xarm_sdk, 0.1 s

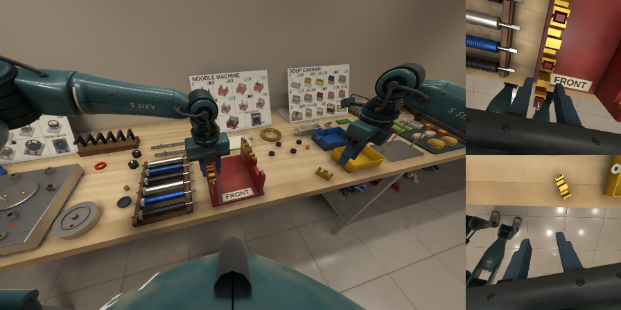R 444 -338 177, -1 0 -100, 49 -87 -1, 38. L 436 66 130, 1 0 -100, 26 -96 1, 32. Base. Head 0 42. Camera 113 0 486, 74 0 -67, 0 -100 0
right.set_servo_cartesian([444.4, -337.9, 177.5, -179.6, 0.6, 29.2])
right.set_gripper_position(291)
left.set_servo_cartesian([436.1, 66.3, 129.7, 179.7, -0.5, 15.3])
left.set_gripper_position(244)
base.move(0.0, 0.0, 0.0)
head.move(0.0, 42.0)

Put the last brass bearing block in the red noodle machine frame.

right.set_servo_cartesian([485.3, -355.9, 147.5, -179.8, 0.2, 38.2])
left.set_servo_cartesian([435.1, 74.3, 161.7, 179.7, -0.2, 15.3])
base.move(0.1, 0.1, 0.0)
